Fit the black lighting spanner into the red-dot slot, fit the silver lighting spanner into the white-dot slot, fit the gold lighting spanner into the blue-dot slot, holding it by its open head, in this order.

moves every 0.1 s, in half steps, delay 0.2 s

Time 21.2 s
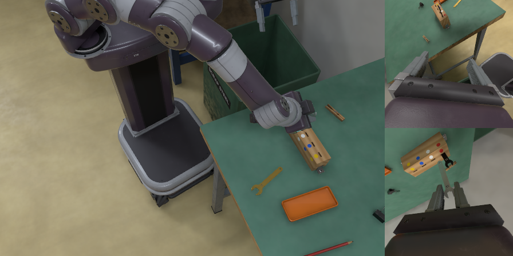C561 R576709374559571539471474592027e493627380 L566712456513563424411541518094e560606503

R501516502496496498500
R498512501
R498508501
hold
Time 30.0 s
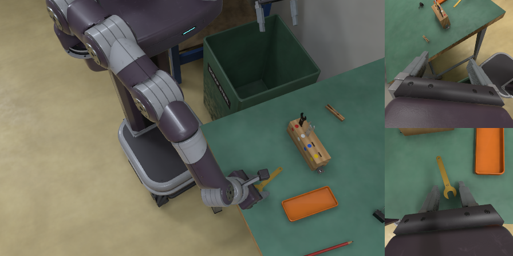C561 R544750338556576533551500414047e480656356 L566712456513563423411541518094e560606503

hold
hold
hold
hold
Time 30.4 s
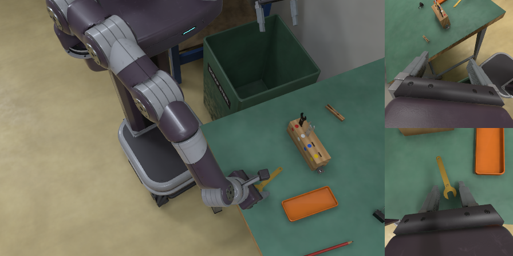C561 R544750338556576533551500414047e480657356 L566712456513563424411541518094e560606503

hold
R497498499500500500460
R497498499500500500460
R497498499500500500460
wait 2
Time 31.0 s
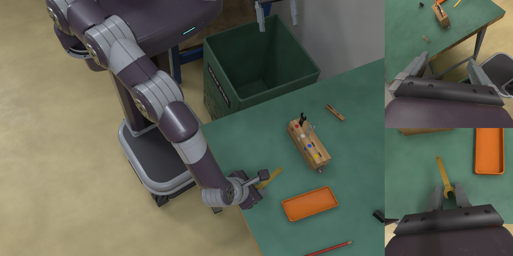C561 R544750338555577533551500414031e480657356 L566712456513563423411541518094e560606503

hold
R497480502499498498500
R497458502496496498500
R498438501486484492500
R499428503475470485500
R509428508466458478500
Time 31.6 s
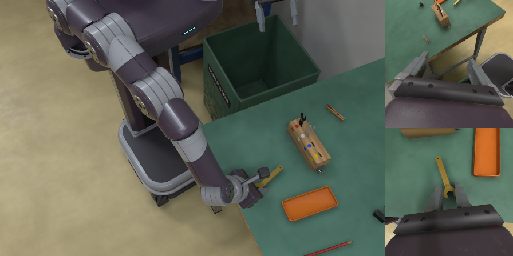C561 R543745338556576532553496416031e480648356 L566712456513563423411541518094e560606503

R519438517461450476500
R526452522458448476500
R530464524457448474500
R531470526458450471500
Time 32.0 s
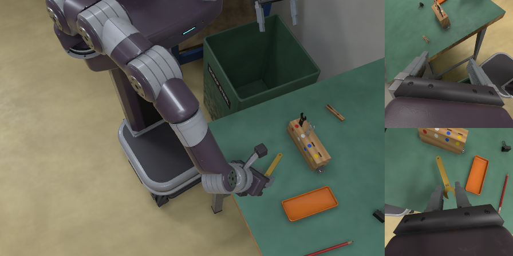C561 R546732340558576530572470437031e481638358 L566712456513563423411541518094e560606503

R531468526458450471500
R529468527456448472500
R530470529457448474500
R533468529459450473500
